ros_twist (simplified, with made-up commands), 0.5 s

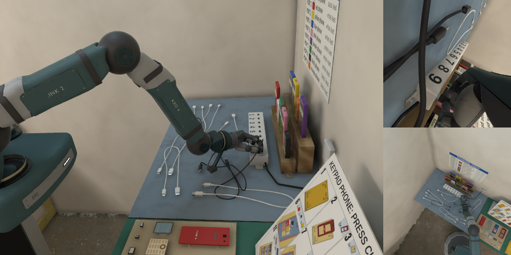R 663 397 56, 95 -5 -30, 4 100 -4, 3, tips 15 34 107, 18 59 109, 6 45 63. Base. Camera 619 -487 606, -19 87 -46, 98 15 -11

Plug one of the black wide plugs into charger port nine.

twist: {linear: {x: 0.000, y: -0.001, z: -0.001}, angular: {x: 0.00, y: 0.00, z: 0.00}}
gripper: {position: 0.000}
thumb: {thumb_x: 0.000, thumb_y: 0.000, thumb_z: 0.000}
index: {index_x: 0.000, index_y: 0.000, index_z: 0.000}
middle: {middle_x: 0.000, middle_y: 0.000, middle_z: 0.000}
cmd_vel: {linear: {x: 0.000, y: 0.000}, angular: {z: 0.000}}
